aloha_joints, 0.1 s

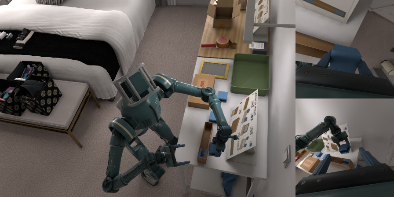R joints 52 61 -34 130 81 -48 -160, 453 -115 1094, 55 76 -34, 75 -64 -20, 88. L joints 89 18 -82 63 -82 94 -104, 553 73 940, -11 -18 -98, 50 -86 10, 69. Torso joints 339. Base. Camera 878 -616 2491, -48 39 -78, 77 62 -17
[1.551, 0.315, -1.428, 1.103, -1.439, 1.636, -1.820, 0.63, 0.906, 1.057, -0.595, 2.263, 1.422, -0.840, -2.798, 0.80, 0.339, 0.000, 0.000, 0.000]

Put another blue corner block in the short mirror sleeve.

[1.586, 0.301, -1.324, 1.023, -1.271, 1.727, -1.705, 0.54, 0.876, 0.945, -0.652, 2.302, 1.179, -0.730, -2.843, 0.80, 0.339, 0.000, 0.000, 0.000]
